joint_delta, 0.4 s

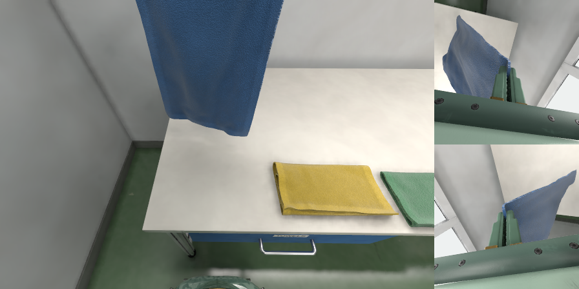R joints 138 20 -85 70 -130 118 101, 585 -115 1343, 61 0 -79, -79 0 -61, 3. L joints 143 25 -95 74 132 -107 -7, 586 141 1337, 60 -3 -80, 80 -1 60, 3. Torso joints 292. Base. Head 0 52. Camera 160 0 1320, 62 0 -79, 0 -100 0

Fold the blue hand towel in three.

R503503500502499499499497 L508491498491496490500501 B500500500 E499500
